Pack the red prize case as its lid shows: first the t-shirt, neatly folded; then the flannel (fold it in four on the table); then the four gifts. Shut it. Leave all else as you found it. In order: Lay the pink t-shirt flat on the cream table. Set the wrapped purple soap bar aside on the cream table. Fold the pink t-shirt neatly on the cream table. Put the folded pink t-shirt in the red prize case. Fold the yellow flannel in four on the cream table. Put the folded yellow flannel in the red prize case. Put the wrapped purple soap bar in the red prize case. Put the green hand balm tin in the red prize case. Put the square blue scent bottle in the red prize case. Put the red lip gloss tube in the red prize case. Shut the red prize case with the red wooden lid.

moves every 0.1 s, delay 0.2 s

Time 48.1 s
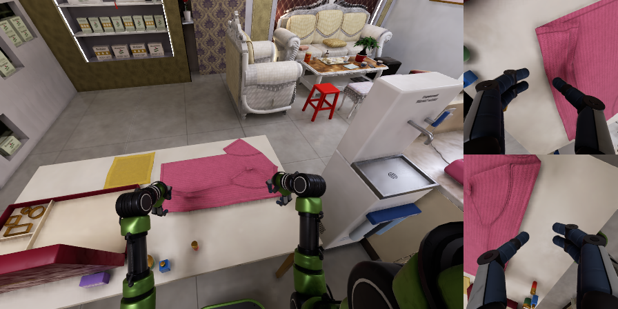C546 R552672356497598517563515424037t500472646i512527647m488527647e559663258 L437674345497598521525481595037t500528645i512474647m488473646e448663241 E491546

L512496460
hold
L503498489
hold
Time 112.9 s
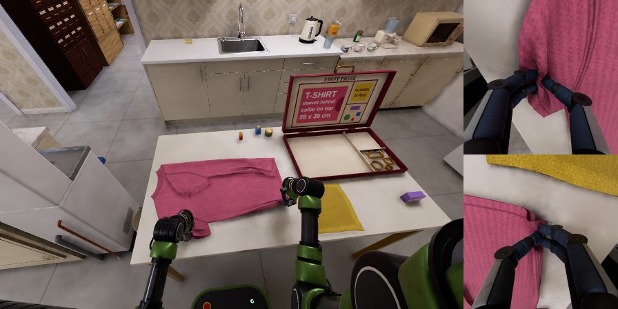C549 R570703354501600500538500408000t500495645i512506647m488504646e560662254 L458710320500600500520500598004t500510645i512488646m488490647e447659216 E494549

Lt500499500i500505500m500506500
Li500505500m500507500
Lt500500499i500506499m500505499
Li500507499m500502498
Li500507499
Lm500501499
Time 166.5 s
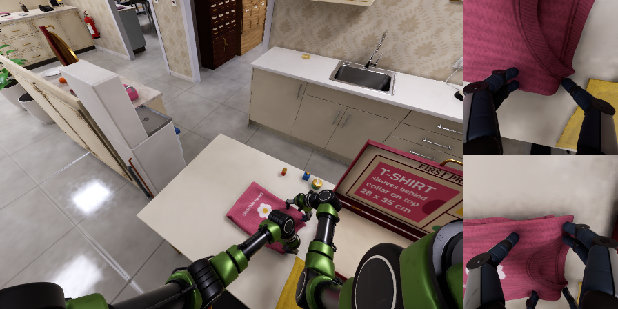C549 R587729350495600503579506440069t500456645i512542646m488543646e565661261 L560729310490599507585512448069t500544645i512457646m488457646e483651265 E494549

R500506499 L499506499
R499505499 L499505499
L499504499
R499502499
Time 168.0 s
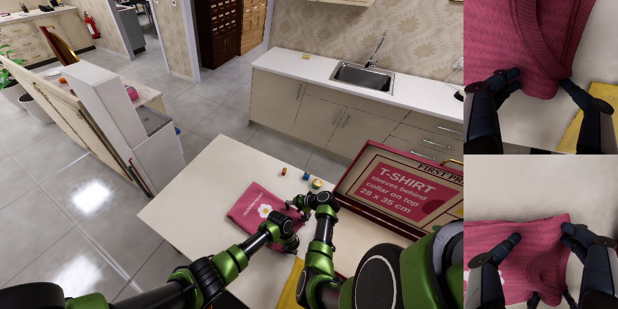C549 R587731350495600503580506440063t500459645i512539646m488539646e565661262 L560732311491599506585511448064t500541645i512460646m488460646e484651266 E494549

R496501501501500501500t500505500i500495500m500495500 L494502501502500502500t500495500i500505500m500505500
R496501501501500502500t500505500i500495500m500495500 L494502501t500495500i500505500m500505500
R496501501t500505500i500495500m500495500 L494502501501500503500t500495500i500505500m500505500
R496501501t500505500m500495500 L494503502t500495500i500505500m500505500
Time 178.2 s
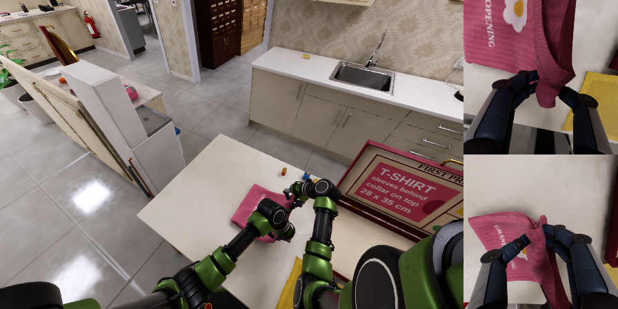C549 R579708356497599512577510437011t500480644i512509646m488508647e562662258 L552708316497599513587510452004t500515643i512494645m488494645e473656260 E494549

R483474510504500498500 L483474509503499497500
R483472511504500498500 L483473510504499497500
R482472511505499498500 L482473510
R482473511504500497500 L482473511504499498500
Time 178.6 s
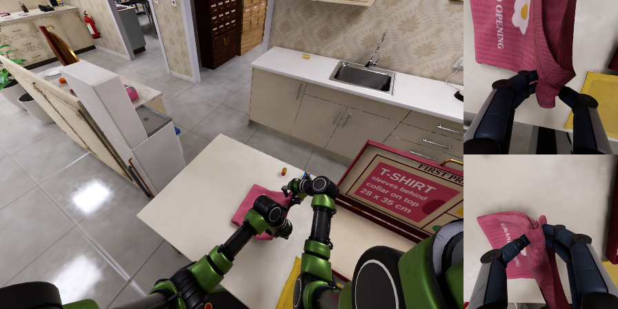C549 R576702358499599515577510438011t500480644i512509646m488508647e562662258 L548701318499599516588509453004t500515643i512494645m488494645e470657259 E494549

R482473512504500497500 L482473511504499498500
R482473512504500498500 L482473512504499497500
R482473512504500498500 L482473512503499497500
R481473513505499498500 L482473512503499497500
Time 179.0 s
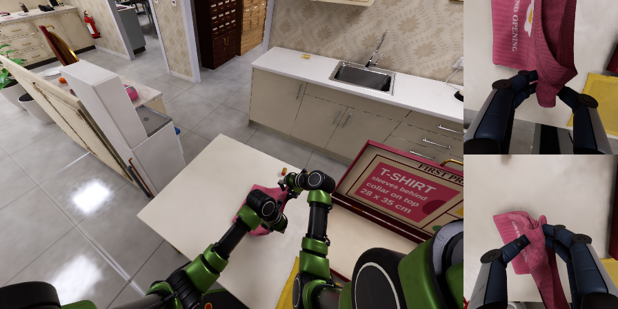C549 R571695362501598518578510438011t500480644i512509646m488508647e561661259 L544695321501598519588508454004t500515643i512494645m488494645e469658259 E494549

R481473513504499498500 L482473512503499498500
R481473514504499498500 L482473512503499498500
R481472514 L482473512503498499500
R481471515503499499500 L482472513503498499500
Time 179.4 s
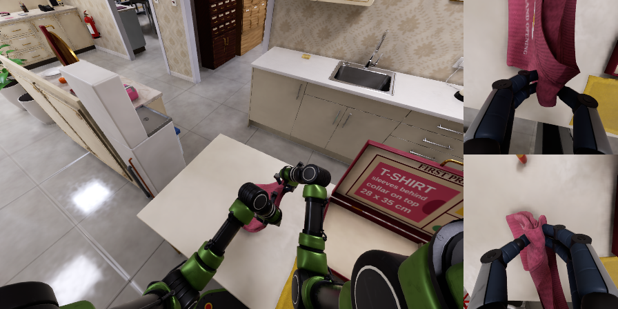C549 R565686366504597523579511439011t500480644i512509646m488508647e561661263 L538686326504597523589507455004t500515643i512494645m488494645e467658259 E494549

R481470515 L483471514503498499500
R481470516503499499500 L483470515503498499500
R482470517 L484470516502498499500
R481471518503499499500 L483471516502498499500
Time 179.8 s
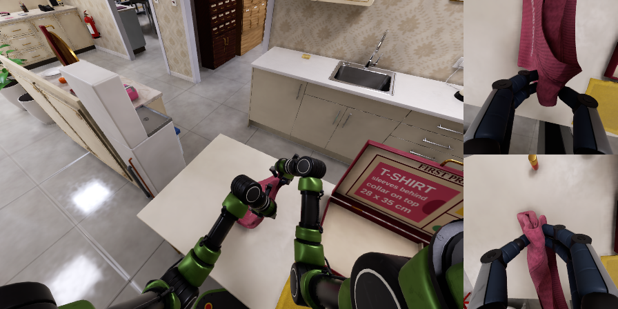C549 R560678370504597525579512440011t500480644i512509646m488508647e561660267 L534679330504597525590507457004t500515643i512494645m488494645e466658261 E494549

R481472519 L484472517502498499500
R481473519503499499500 L483473517502498499500
R481475520 L483475518502498499500
R480478520503499500500 L482478518502497499500
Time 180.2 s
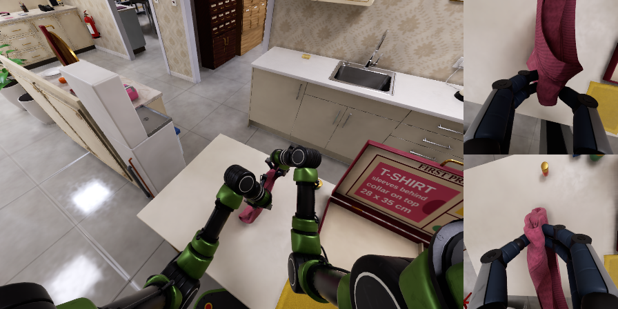C549 R555670376505596527580513441011t500480644i512509646m488508647e560659274 L529670335505596527591507459004t500515643i512494645m488494645e467656264 E494549

R479481521503499500500 L482481519503497499500
R478484522 L482484520
R477486523502498499500 L481486520502497499500
R477488524 L481488522501497499500
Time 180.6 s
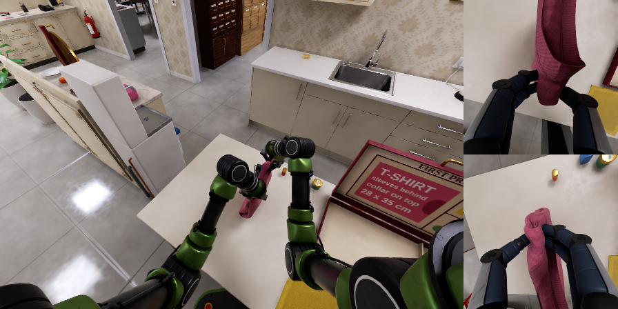C549 R549663383505595530581514442011t500480644i512509646m488508647e559656283 L524663342505595530592507461004t500515643i512494645m488494645e467655269 E494549

R476489525502498499500 L480489523501497498500
R475489527 L480490524501497498500
R474490528502498499500 L479490524501497498500
R474491529 L479490525502497499500
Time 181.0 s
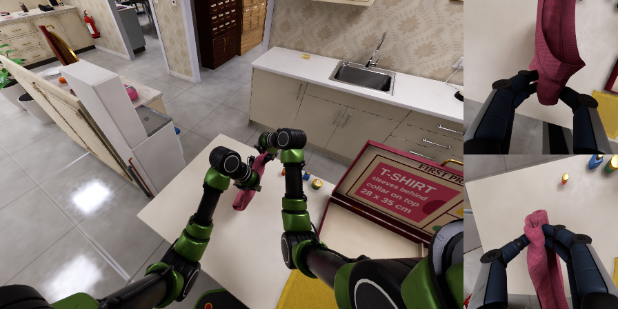C549 R542659391506595531582514444011t500480644i512509646m488508647e556653290 L518659349506595531593506464004t500515643i512494645m488494645e466653274 E494549

R473491529 L478491525502497499500
R473492530501499499500 L478492526502497499500
R472493531502498499500 L478493527501497498500
R472495532 L478495528501497498500
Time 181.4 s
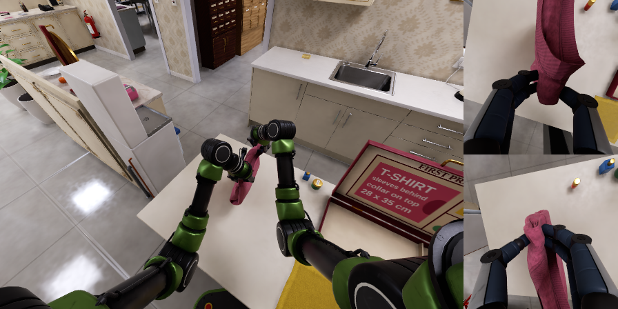C549 R534657400506595532583513445011t500480644i512509646m488508647e553648298 L512657356506594532594505467004t500515643i512494645m488494645e465651278 E494549

R472496531502498499500 L479496527501497498500
R479497523 L484497520
L490498511
hold
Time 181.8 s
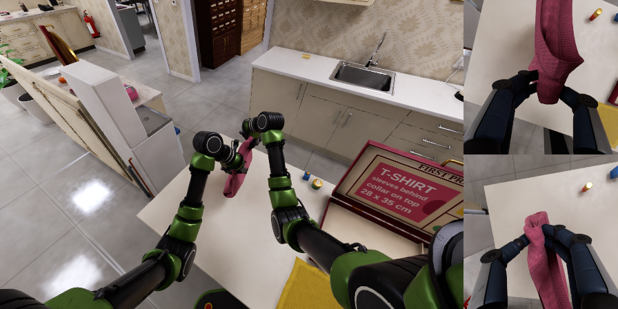C549 R526656409506594533584513447011t500480644i512509646m488508647e549643305 L506655365507594533595504470004t500515643i512494645m488494645e463649283 E494549

hold
R500499499
hold
hold
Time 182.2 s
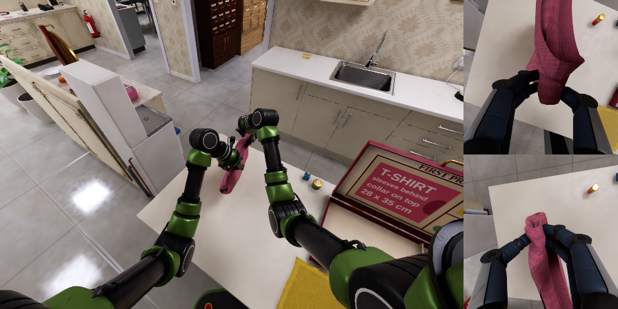C549 R524655412506594533584513447011t500480644i512509646m488508647e549642306 L504655367507594533596504471004t500515643i512494645m488494645e463649283 E494549

hold
hold
hold
hold
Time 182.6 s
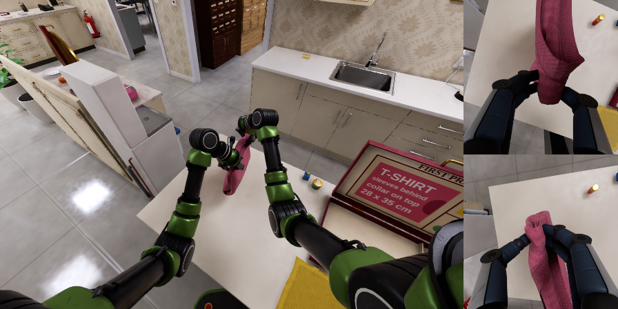C549 R524655412506594534584513447011t500480644i512509646m488508647e549642306 L504655367507594534596504471004t500515643i512494645m488494645e463649284 E494549

hold
R500499499
hold
hold
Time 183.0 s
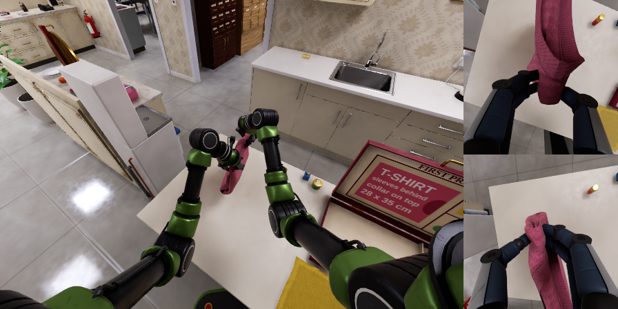C549 R524655412506594534584513447011t500480644i512509646m488508647e549642306 L504655367507594534596504471004t500515643i512494645m488494645e463649284 E494549

hold
hold
hold
hold
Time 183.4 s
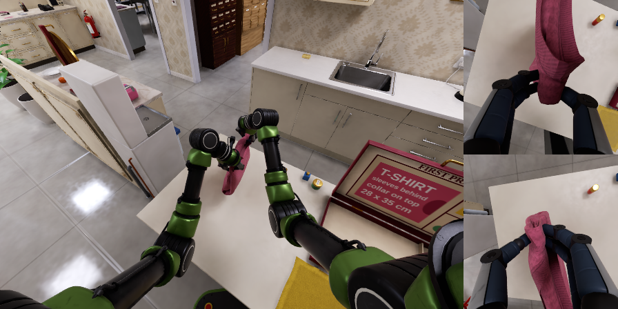C549 R524655412506594534584513447011t500480644i512509646m488508647e549642306 L504655367507594534596504471004t500515643i512494645m488494645e463649284 E494549

hold
hold
hold
hold
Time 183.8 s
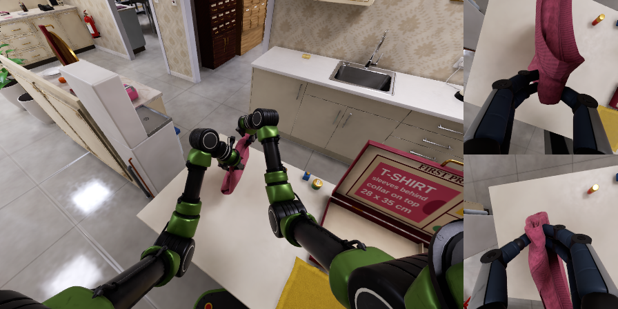C549 R524655412506594534584513447011t500480644i512509646m488508647e549642306 L504655367507594534596504471004t500515643i512494645m488494645e463649284 E494549

hold
hold
hold
hold
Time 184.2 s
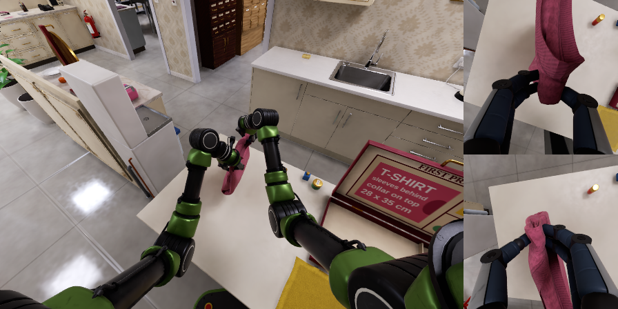C549 R524655412506594534584513447011t500480644i512509646m488508647e549642306 L504655367507594534596504471004t500515643i512494645m488494645e463649284 E494549

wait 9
B499499500
B496494498
B491486496
B484477494
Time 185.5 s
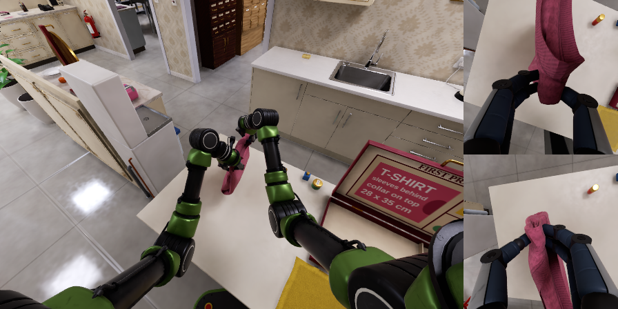C549 R524655412506594534584513447011t500480644i512509646m488508647e549642306 L504655367507594534596504471004t500515643i512494645m488494645e463649284 E494549

B478469492
B473462490
L504498497 B469456489
B466451488
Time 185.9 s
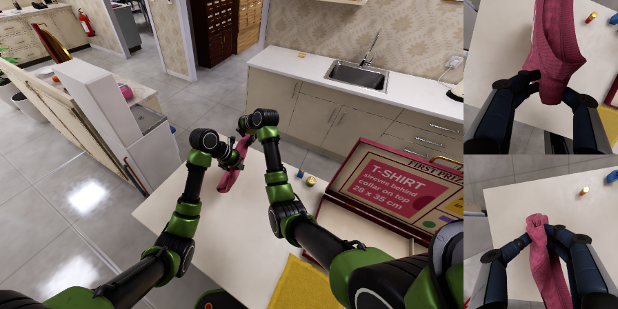C549 R525655411507594533584513447011t500480644i512509646m488508647e553642303 L505655366507594533596503471004t500515643i512494645m488494645e467649281 E494549

B463446486
B460443485
B458441484
B458441484
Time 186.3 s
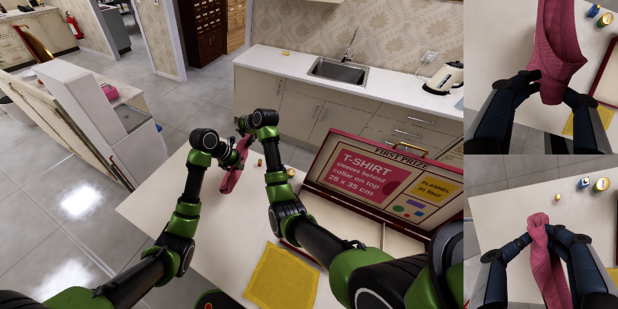C549 R524655412506594534584513447011t500480644i512509646m488508647e549642306 L504655367507594534596504471004t500515643i512494645m488494645e463649283 E494549

B458441484
B459443485
B462446486
B465450487
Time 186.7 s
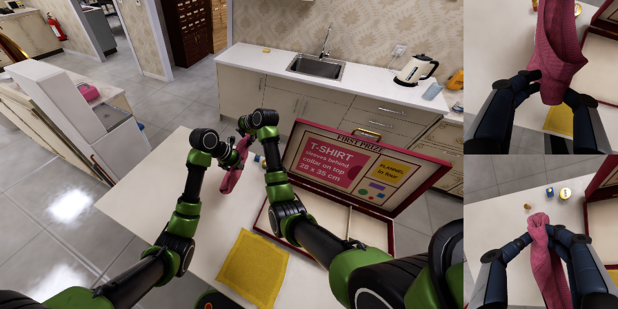C549 R524655412506594534584513447011t500480644i512509646m488508647e548642306 L504655367507594534596504471004t500515643i512494645m488494645e462649284 E494549

B469455488
B472461490
B478468491
B483475493
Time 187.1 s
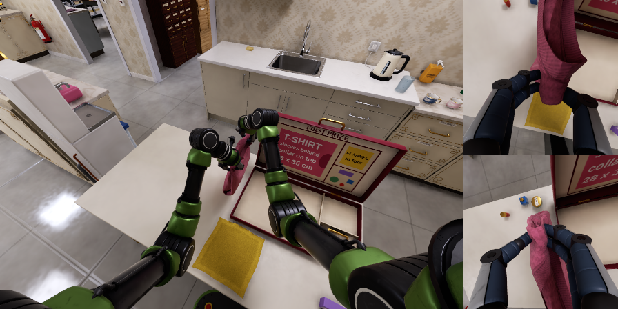C549 R523655412506594534584513447011t500480644i512509646m488508647e550642306 L504655368506594534596504471004t500515643i512494645m488494645e464649283 E494549

B489484496
B494492499
hold
hold
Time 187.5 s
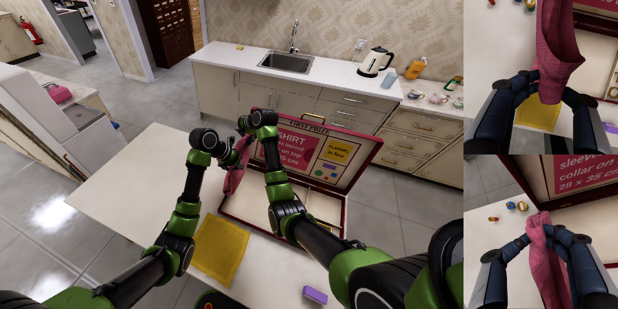C549 R523655412506594534584513448011t500480644i512509646m488508647e547642307 L503655368506594534596504471004t500515643i512494645m488494645e461649285 E494549

hold
hold
hold
hold
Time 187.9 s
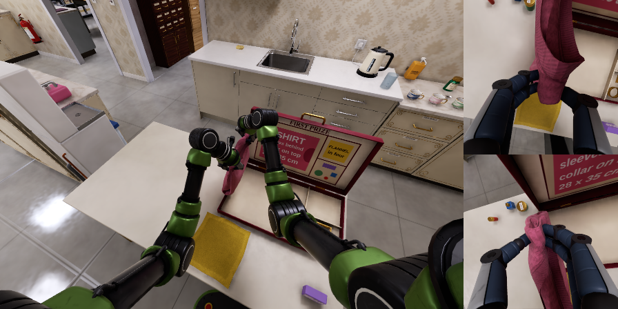C549 R524655412506594534584513448011t500480644i512509646m488508647e549642306 L504656367507594533596503471004t500515643i512494645m488494645e464649283 E494549

hold
hold
hold
R499499499
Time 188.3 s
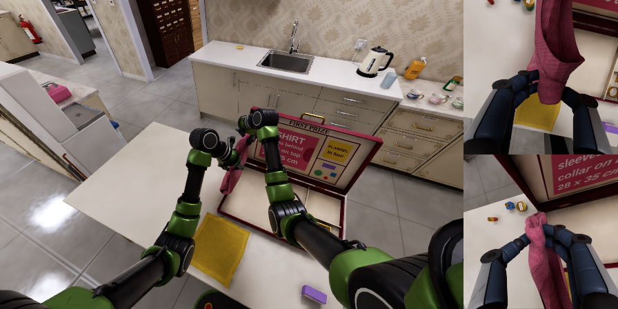C549 R524655412506594534584513447011t500480644i512509646m488508647e548642306 L504655367507594534596504471004t500515643i512494645m488494645e463649284 E494549

hold
hold
hold
hold
